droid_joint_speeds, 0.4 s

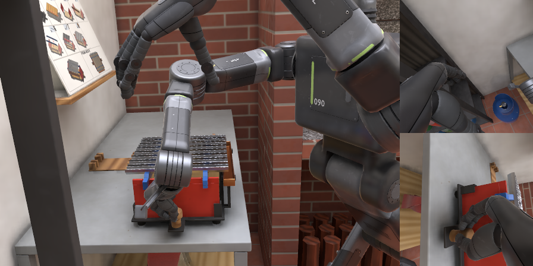R joints 88 6 -114 67 84 -110 122, 467 -127 882, -44 -16 -88, 35 -94 0, 12, tips 20 36 122, 23 58 123, 8 68 125, -10 43 56, -22 41 51. L joints 94 25 -39 71 72 -103 17, 563 157 1268, -11 -16 -98, -90 43 3, 96, tips 15 12 123, 21 -106 124, 4 -106 125, -13 -107 122, -28 -104 102. Torso joints 326. Base. Camera 771 649 1364, -43 -85 -31, -88 47 -5

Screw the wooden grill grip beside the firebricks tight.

[-0.01, -0.01, 0.00, -0.03, 0.00, 0.00, -0.02, 0.83, 0.005, -0.050, 0.019, 0.004, 0.019, 0.006, 0.005, 0.044, 0.015, 0.000, 0.000, 0.000, 0.000, 0.000, 0.000, 0.00, -0.01, 0.00, -0.03, 0.00, 0.01, -0.02, 0.00, 0.000, 0.000, 0.000, 0.000, 0.000, 0.000, 0.000, 0.000, 0.000, 0.000, 0.000, 0.000, 0.000, 0.000, 0.000, 0.000, 0.000, 0.000, -0.003]
